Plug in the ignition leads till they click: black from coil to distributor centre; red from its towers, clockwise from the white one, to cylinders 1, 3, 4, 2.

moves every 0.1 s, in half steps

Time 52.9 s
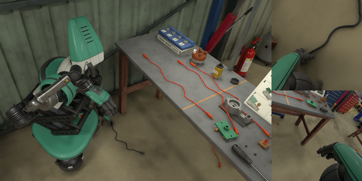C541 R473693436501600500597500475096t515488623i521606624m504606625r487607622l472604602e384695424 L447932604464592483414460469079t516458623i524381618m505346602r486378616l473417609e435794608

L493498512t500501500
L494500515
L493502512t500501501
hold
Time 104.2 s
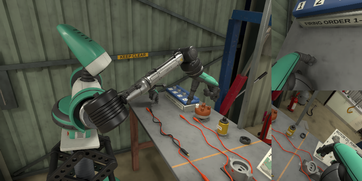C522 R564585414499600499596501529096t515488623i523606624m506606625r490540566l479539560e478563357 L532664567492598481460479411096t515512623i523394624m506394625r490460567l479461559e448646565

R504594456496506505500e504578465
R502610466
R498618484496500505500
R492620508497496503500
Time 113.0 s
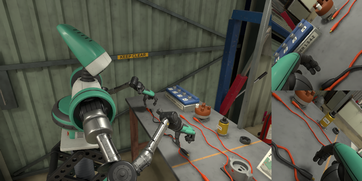C522 R557655437505600501589496545046t515516624i524578625m506577625r490540566l479539560e484625358 L522654546505599512402507482046t515484624i523423625m506423625r490460566l479461560e429644576

R509518504 L508514501498500510500t500495500i500508500m500508500
R517534507 L519530502496500520500t500495500i500505500m500505500
R518542508 L521538502494500524500t500495500i500505500m500505500
R513540506 L514536502495500522500t500496500i500504500m500504500
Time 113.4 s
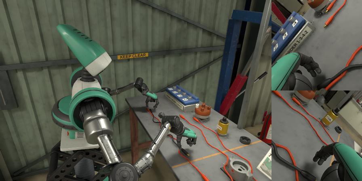C522 R560662438504600500589496545046t515516624i524578625m506577625r490540566l479539560e485629360 L525661546492599508402493482033t515478624i523430625m506430625r490460566l479461560e434645574

R507534503 L508530501497500518500t500496500
R501528503 L503526499498502514500t500498500i500501500m500501500
R499516502 L501514498t500492498i500504499m500504499r500500498l500500499
L500504500t500498500i500501500m500501500r500500499
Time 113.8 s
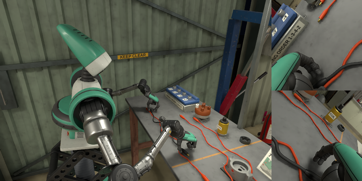C522 R561667439505600500589496545046t515516624i524578625m506577625r490540566l479539560e484631361 L525665546483598507403485483023t515472624i523434625m506434625r490460565l478461559e438645572

Lt500493498i500503499m500503499r500500499
Lt500502501i500498501m500498501r500500501l501500501
hold
hold
R498502499
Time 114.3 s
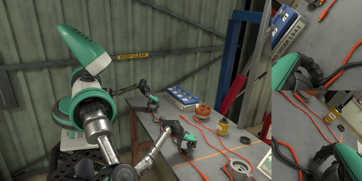C522 R561667439505600500589496545046t515516624i524578625m506577625r490540566l479539560e484631361 L525665546484598507403485483026t515473625i523432626m506433626r490460566l479461560e438645572

R500506500
R500508500
R500500500
hold
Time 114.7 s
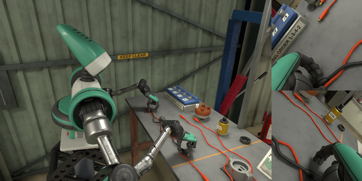C522 R560667439504600500589496545046t515516624i524578625m506577625r490540566l479539560e484632361 L525665546484598507403485483026t515473625i523432626m506433626r490460566l479461560e438645572

R500500500
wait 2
Rt500500501
Ri500499500 L500502500
R498502499 L501510498
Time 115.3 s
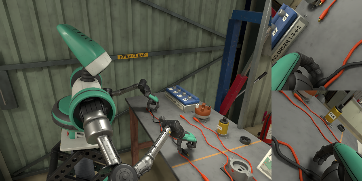C522 R560667439505600500589496545046t515517625i524577625m506577625r490540566l479539560e484631361 L525665546484598507403485483026t515473625i523432626m506433626r490460566l479461560e438645572

R498506499 L499514497
R494506498502500501500 L499510497
R493506497 Lt500501500
Rt500498500
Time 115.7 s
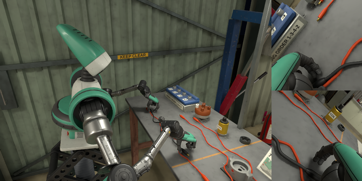C522 R560667439504600501589496545042t515520625i524577625m506577625r490540566l479539560e483631360 L525667546484598507403486483026t515473624i523433626m506433626r490460566l479461560e437646572

hold
Rt501496500
Rt501495500 Lt500501500i501500500
Rt501502500i500497500m500496500 Lt500496500i501505500m500505500
Rt501503500i500495500m500495500 Lt500495500i500506500m500506500
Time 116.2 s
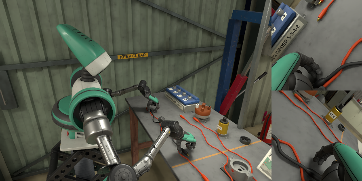C522 R559667438504600501589496545041t514520624i524576625m506576625r490540566l479539560e483631360 L525667546484598507403486483024t515473624i524434626m506434626r490460566l479461560e437646572

Rm500495500 Lt500495500i500506500m500506500
Rt501503500i500496500m500495500 Lt500495500i500506500m500506500
Rt501503500i500496500m500495500 Lt500495500i500506500m500506500
Rt501504500i500496500m500495500 Lt501495500i500506500m500501500
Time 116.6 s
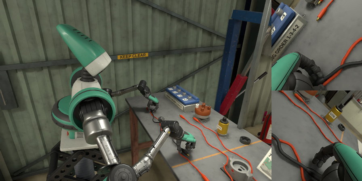C522 R559667438504600501589496545033t514521624i524570625m506569625r490540566l479539560e483631360 L525667546484598507403485483013t514469625i524442626m506440626r490460566l479461560e437646572

Ri500496500m500495500 Lt501493500i500502500m500500499
Rt501505500i500496500m500495500 Lt501491499
Ri500496500m500495500 Lt501492499
Rt501506500i500496500m500495500 Lt501488497i498508498m500507498r500500499l500500499
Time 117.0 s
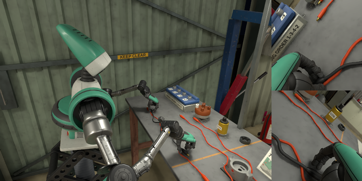C522 R559667438504600501589496545027t514522625i524565625m506563625r490540566l479539560e483631360 L525667546484598507403485483012t515467626i525442627m506439626r490460566l479461560e437646572

Rt501506500i500496500m500495500 Lt502480493i497513496m500511496r500500497l500500497
Rt501502500i500495500m500495500 Lt503471488i496517494m499515494
Ri500495500m500495500 Li497516494r500500497l501500497
Ri500495500m500494500 Lm499513494r500500497
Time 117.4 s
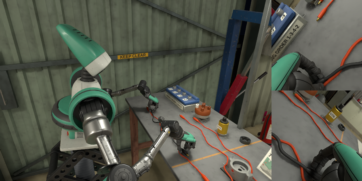C522 R559667438504600501589496545021t514522625i524559625m506557626r490540566l479539560e483631360 L525667546484598507403485483008t514466625i524444626m506442626r490460563l479461557e437646572

Ri500495500m500494500 Lr500500497l501499498
Ri500495500m500494500 Lr500500497l500500498
Ri500495500m500494500
Ri500495500m500499500 Lt503471488r500499497l500500498
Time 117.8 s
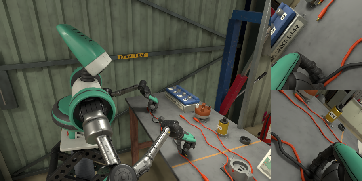C522 R559667438504600501589496545014t514522625i524553626m506550626r490540566l479539560e483631360 L525667546484598507403485483007t514466625i525445626m507442626r490460560l479461554e437646572

Ri500494499m500501499
Rt501507499i500496499m500498499
Rt501514498i499497499m499494498r500500498l500500499 Lr500499498l500499498
Rr500500497l500500498
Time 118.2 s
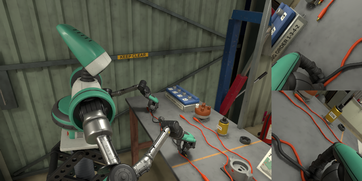C522 R559667438504600501589496545011t514523625i524549625m506548625r490540566l479539560e483631360 L525667546484598507403485483007t514466625i525445626m507442626r490459557l479460552e437646572

Ri498497499l501500497
Rt502513497m500495498r500501498 Lr499498499l500499499
hold
Ri499496499l500501499
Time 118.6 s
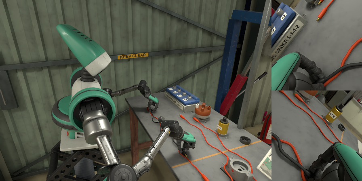C522 R559667438504600501589496545009t514525625i523550626m506547626r490541563l479539557e483631360 L525667546484598507403485483007t514466625i525445626m507442626r490457556l478459551e437646572

hold
hold
hold
hold
hold
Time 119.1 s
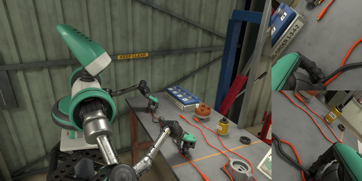C522 R559667438504600501589496545008t514524625i523549625m507547626r490541563l479540556e483631360 L525667546484598507403485483007t514466625i525445626m507442626r490457556l478458550e437646572

R504498502 L504496502
R507492503 L508490501
R518490510 L521490502
R527494514 L531496505
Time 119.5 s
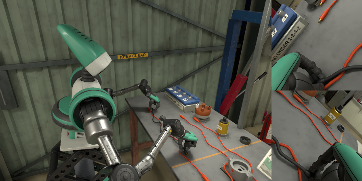C522 R562665440504600501589496545008t514525625i523549625m507547626r490541563l479540556e485632362 L528665546483598507403485483007t514466625i525446626m507442626r490457556l478458550e439645571

R530500515501500498500 L533502505
R527506514 L528506506
R516506509 L518506503
L506502501
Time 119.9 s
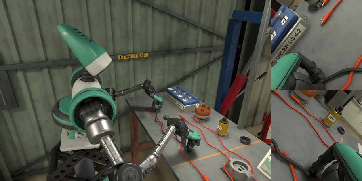C522 R566667442505600501589495545008t514525625i523549625m507547626r490541563l479540556e488635366 L533667547483598507403485483007t514466625i525446626m507442626r490457556l478458550e443645570

hold
hold
hold
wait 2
Rt501510498m499497498 Lt503478492i496511496m499510495
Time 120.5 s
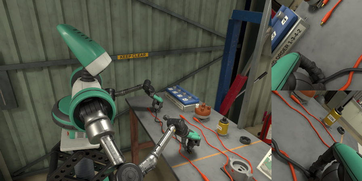C522 R566667442505600501589495545008t514525625i523549625m507547626r490541563l479540556e488635366 L533666547484598507403485483007t514466625i525446626m507442626r490457556l478458550e443645570

Rt500503500i500499500m500499500 Lt501492498i499504499m500504499
Rt500499500i500501500m500501500 Lt500501500i500499500m500499500
Rm500501500 Lt500501500m500499500
R500500500t501498499i500503500m500502499 Lt500501500i500498500m500498500
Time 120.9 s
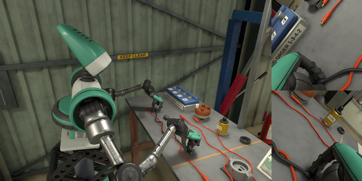C522 R566667442505600501589495545011t514523625i523549625m507549626r490541563l479540556e488635366 L533667547484598507403485483011t514468626i525444626m507440626r490457556l478458550e443645570

Rt501498500i500503501 Lt500501500i500498500m500498500
Rt500495500i500508501m500507500l500500501 Lt501504499i500493499m500495499r500501501l500501501
Rt500492500i500517500m500517500r500500502l500500502 Lt501508499i500487500m499491499r500501502l501503503
Rt500495500i500516500m500517500 Li499489499r500502506l500501504
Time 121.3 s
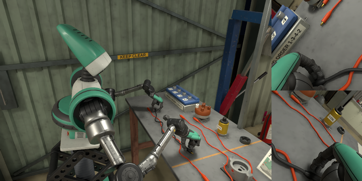C522 R566667442505600501589495545024t514519625i523558626m507557626r490541563l479540557e488635366 L533666547484598507403485483021t514472625i525437626m507435625r490458557l478460552e443645570

Rt501500500m500512500 Lm499496500r500501504l501501503
Rt501503500i501504500r500499501l500499501 Lt501501500r500501506l501500505
Rt501505500r500499501 Lr500501505
Rt500505500 L498500499501500498500l500500504
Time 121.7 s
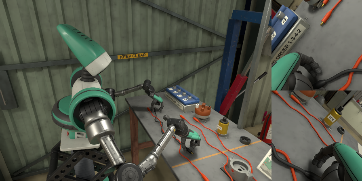C522 R566667442505600501589495545035t515520625i524569626m507569626r491540565l479539559e488635366 L533666547484598507403485483031t515476625i524431625m506430625r490460564l479461557e443645570

R495504496t500505500r500500501l500500501 L496504500503500488500r500500502l500500502
R492508494 L492506499504500476500
R488510493 L490508498504500471500
R490508493 L490508498504500471500
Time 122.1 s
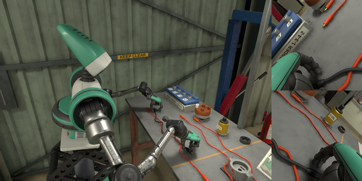C522 R565668441505600501589495545030t515524624i524569626m507569626r491540566l478539560e487635365 L532668547498600510401500483031t515476625i524431625m506430625r490460566l478461559e436647571

R493504497 L494506499503500482500
hold
hold
Rt500498500
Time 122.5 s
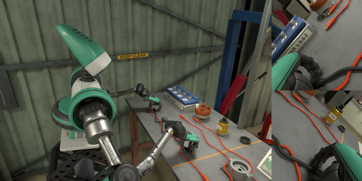C522 R564668441505600501589495545029t515525624i524569626m507569626r491540566l478539560e486634364 L532667547506599511402508483030t515475624i524431625m506431625r490460566l478461559e431647572

Rt500502500i500496500m500496500 Lt500497500i500502500m500503500
Rt500504500i500494500m500494500 Lt500495500i500504500m500505500
R502502501i500494499m500494499 Li500504500m500505500
Rt500505500i500494500m500494500 Lt500494500i500504500m500505500
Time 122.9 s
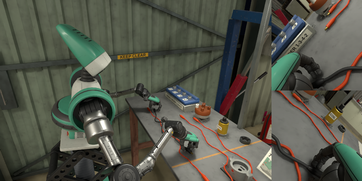C522 R564668441505600501589495545021t515527624i524563625m507564626r491540566l478539560e486634364 L532667547506599511402508483025t515474625i524434625m506435625r490460566l478461559e432648572

Rt500505500i500495500m500494500 Lt500494500i500504500m500505500
Ri500495500m500495500 Lt500493499i500504500m500505500
Rt500505500i500494500m500494500 Lt501493499i500505500m500505500
Rt500501500i500494500m500499500 Lt501493499i500505500m500505500
